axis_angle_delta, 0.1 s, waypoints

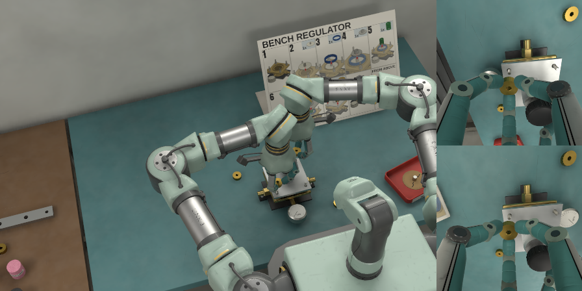R 522 -41 126, 0 0 -100, -81 59 0, 18, tips 0 -18 146, 14 8 146, -14 8 145. L 440 40 126, 0 0 -100, 92 40 0, 18, tips 0 16 146, 15 -9 145, -16 -9 146. Base. Camera -473 340 1523, 61 -10 -79, -26 -96 -7

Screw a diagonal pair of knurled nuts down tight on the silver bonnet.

right position: 0.0 0.0 -1.8; rotation: 0.00 -0.05 1.00 5.9; gripper: 0.4; thumb: 0.0 1.2 -0.6; index: -1.4 -1.1 -0.8; middle: 1.3 -0.9 -0.7
left position: 0.0 0.0 -1.8; rotation: 0.00 0.01 1.00 5.9; gripper: 0.4; thumb: 0.0 -1.3 -0.6; index: -1.6 0.8 -0.8; middle: 1.7 1.0 -1.0
base: 0.0 0.0 0.0
